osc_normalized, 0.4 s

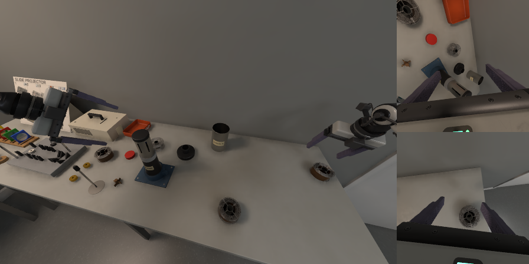R 600 -497 109, 33 -5 -94, -36 -93 -8, 104. L 496 385 252, 53 -49 -69, 72 -17 67, 128. Base. Head 7 41. Camera 154 9 554, 75 9 -66, 12 -99 0

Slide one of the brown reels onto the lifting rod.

[-0.263, -0.071, -0.216, -0.136, -0.047, -0.182, -0.62, 0.195, 0.042, -0.113, 0.298, 0.020, -0.198, -0.83, 0.000, 0.000, 0.000, 0.000, 0.000]
